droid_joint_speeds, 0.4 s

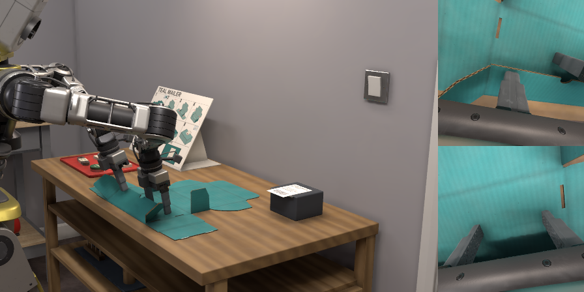R joints 78 26 -106 94 -114 67 -105, 457 -85 816, 18 0 -98, 1 -100 0, 90. L joints 87 27 -116 112 -122 58 -82, 409 53 849, 28 -14 -95, 0 -99 15, 0. Torso joints 437. Base. Camera -422 -1636 1423, 56 79 -23, 82 -58 1

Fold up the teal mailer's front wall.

[0.00, 0.00, 0.00, 0.00, 0.00, 0.00, 0.00, 0.18, 0.07, -0.22, -0.05, 0.54, -0.26, 0.69, 0.61, 1.00, 0.000, 0.000, 0.000, 0.000]
